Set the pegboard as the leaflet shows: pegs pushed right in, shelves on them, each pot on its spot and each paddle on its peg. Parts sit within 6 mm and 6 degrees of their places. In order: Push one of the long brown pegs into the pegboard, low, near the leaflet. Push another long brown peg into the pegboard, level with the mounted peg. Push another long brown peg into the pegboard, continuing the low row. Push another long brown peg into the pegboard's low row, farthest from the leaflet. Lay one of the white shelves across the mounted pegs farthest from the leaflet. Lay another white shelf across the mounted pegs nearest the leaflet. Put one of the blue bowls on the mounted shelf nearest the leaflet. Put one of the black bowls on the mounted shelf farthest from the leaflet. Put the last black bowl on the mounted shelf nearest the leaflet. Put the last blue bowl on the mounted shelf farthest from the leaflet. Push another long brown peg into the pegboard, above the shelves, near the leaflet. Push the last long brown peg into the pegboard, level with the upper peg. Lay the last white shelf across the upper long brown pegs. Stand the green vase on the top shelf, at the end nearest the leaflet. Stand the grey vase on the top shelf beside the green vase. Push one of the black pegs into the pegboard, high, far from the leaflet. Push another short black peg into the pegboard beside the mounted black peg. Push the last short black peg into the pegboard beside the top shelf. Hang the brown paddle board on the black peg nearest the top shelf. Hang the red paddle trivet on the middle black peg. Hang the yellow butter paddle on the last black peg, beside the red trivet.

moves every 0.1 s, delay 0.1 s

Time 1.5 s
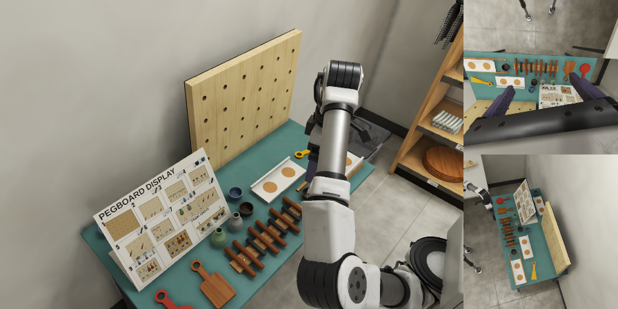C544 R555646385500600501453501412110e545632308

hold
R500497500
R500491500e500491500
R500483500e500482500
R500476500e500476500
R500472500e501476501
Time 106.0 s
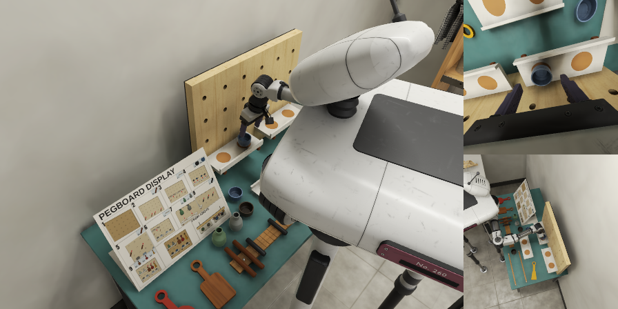C544 R521719502485598514429499429076e603659440

hold
hold
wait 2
B499499500
B497497500
B494494500
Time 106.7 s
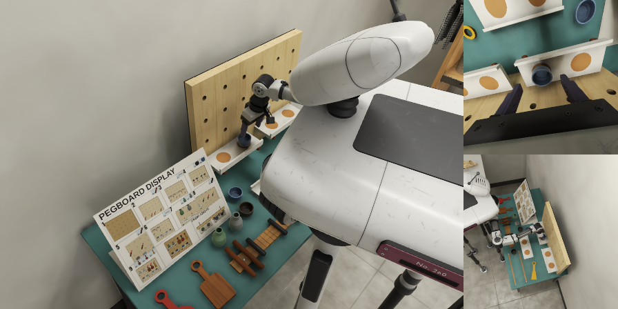C544 R522718501485598514429499429076e604658439

B490490500
B485485500
B480480500
B476475500
B472471500
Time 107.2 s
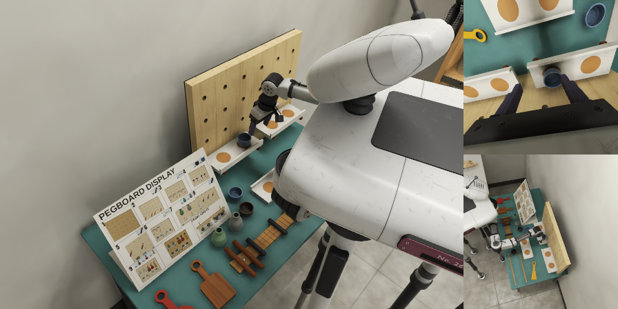C544 R531718504485598514429499429076e612658442

B469468501
B465465501
B463463500
B460460500
B459458500
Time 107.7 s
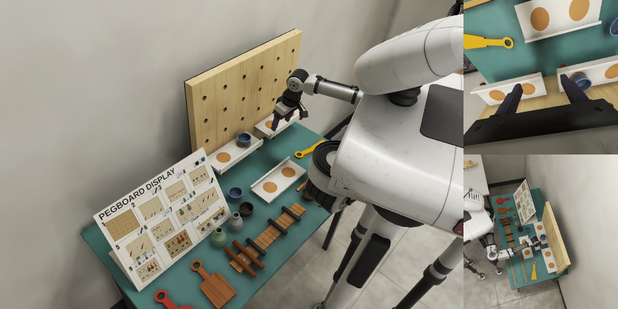C544 R555718511485598514430499429076e635658449

B457456501
B456455501
B455454501
B455454500
B455455500
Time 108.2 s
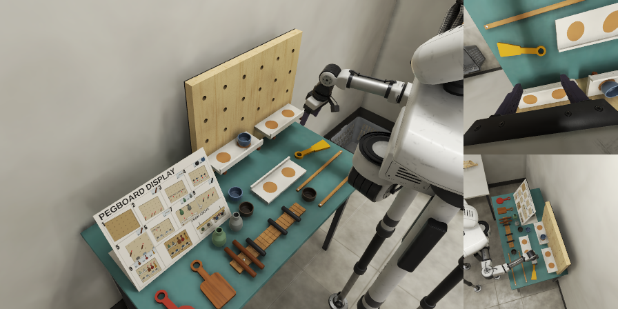C544 R586718521485598514430499429076e666658458

B456456500
B457457501
B459458501
B461460500
B464463500
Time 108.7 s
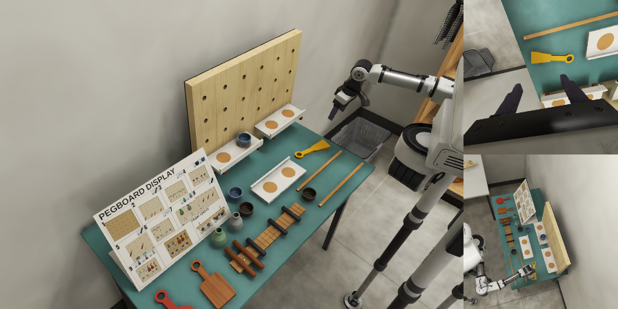C544 R616718530484598514430499429076e696658468

B467467500
B470470500
B473473500
B477477501
B482481501
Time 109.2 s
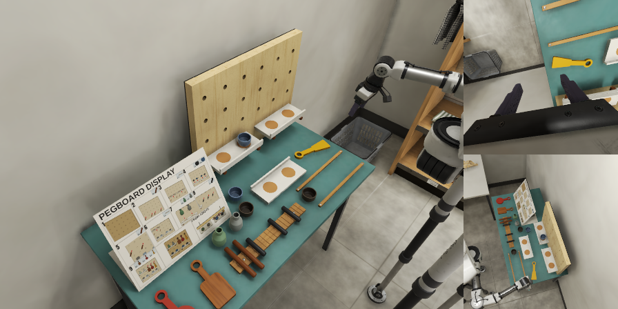C544 R638718537484598514430499429076e719658475

B486486500
B491491500
B495495500
hold
hold
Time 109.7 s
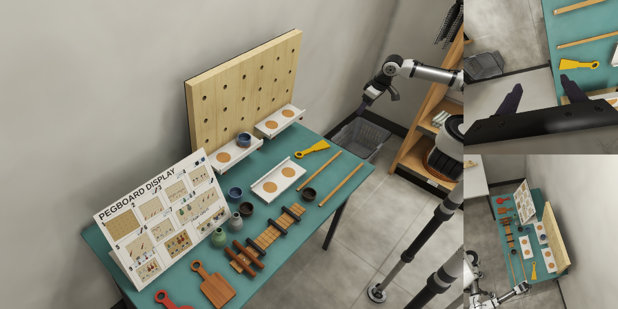C544 R645718539484598514430499429076e728658478

hold
hold
R500500499500499500500
R497502497501496500500
R492504492503491499500
R485508485505483498500
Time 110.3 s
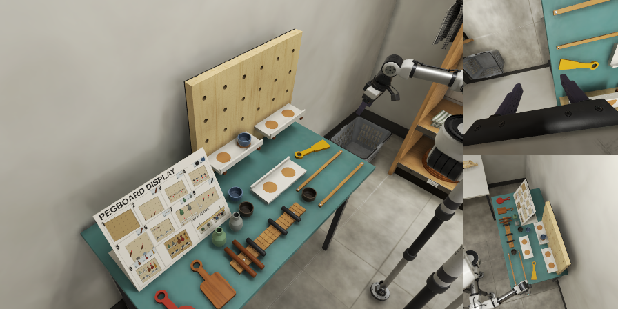C544 R645718538484598514432500427076e728659477

R478511478507475497500
R473514473508470496500e495502505
R470515469509466495500e493500507
R469516468510465494500e492502509
R469516468511465494500e489502511
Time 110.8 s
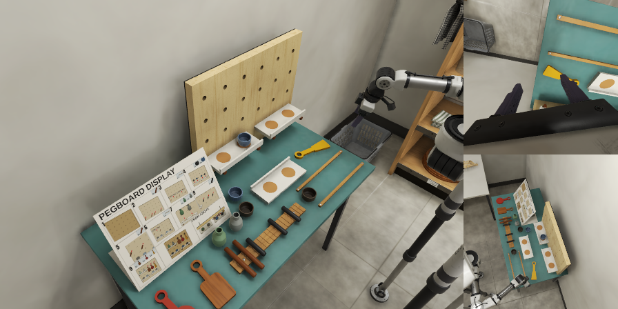C544 R633724527483597519471513405076e727660479

R469516469511465494500e486500513
R469516469510465494500e482498515
R469516469511466493500
R469516468511466492500
R469515468511466492500
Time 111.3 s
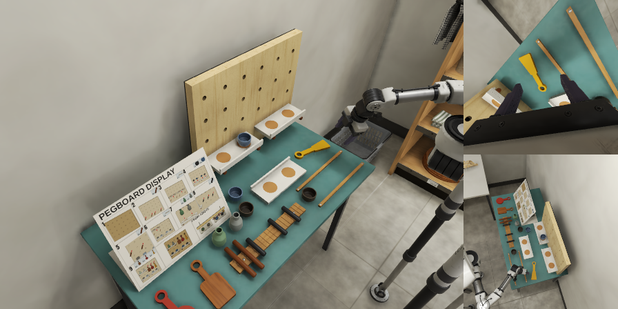C544 R617733510479594526534532411076e719660487

R469515469512466492500
R469515469512466491500
R469516468512467490500
R469516468513467490500
R470515467513467490500e442494519
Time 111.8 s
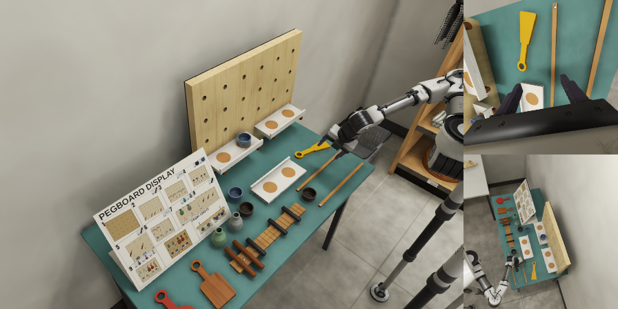C544 R601741493476592532582537456076e699659499

R472514466513468489500
R475515464513468489500
R478515462513468488500
R480514461513468488500
R482513463513471489500
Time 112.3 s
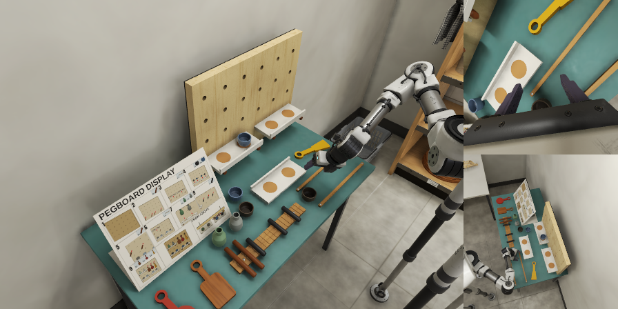C544 R588749475472588539596522518076e666658506

R484512468512475490500
R488509476508482492500
R493505485505488495500
R497502493
R499500498501498499500
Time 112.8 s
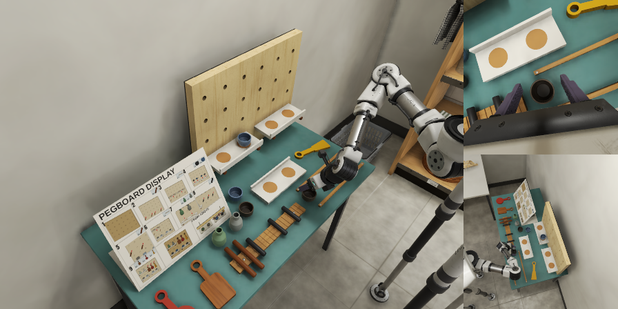C544 R581754461470585543582501557076e639659503

hold
R500500500
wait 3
R499501499
hold
hold
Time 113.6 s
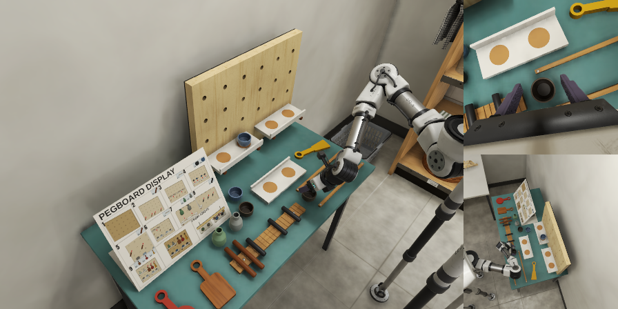C544 R580754460470585543581500558076e638659503

hold
R501500500500503500500
R501501500500506500500
R502503499500509500500
R503507499500511501500
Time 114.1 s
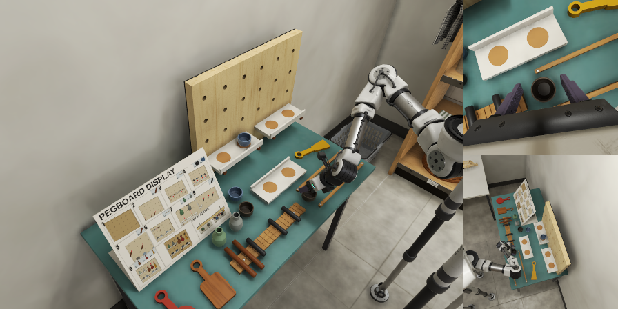C544 R580755460471585544584500555076e637660502

R502513498500510501500
R501519499500506500500
R500520500500503500500
R500518500
R500513500
